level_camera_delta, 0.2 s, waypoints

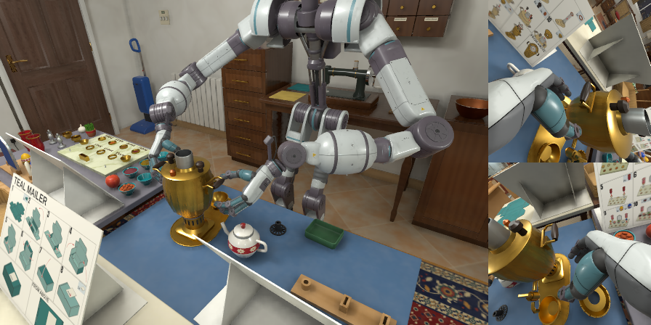R -280 552 948, 63 67 -39, -72 32 -62, 79, tips 21 9 154, 30 109 154, 6 108 155. L -91 538 782, -90 28 33, 13 -54 83, 78, tips 21 -9 153, 30 -107 154, 6 -107 154. Base. Camera 662, -2 49 87, 100 4 0

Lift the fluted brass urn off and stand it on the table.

R500480475490516471499t500500500i500497500m500501500 L501500500499501500501t500500500i500500500m500500500 B500500500
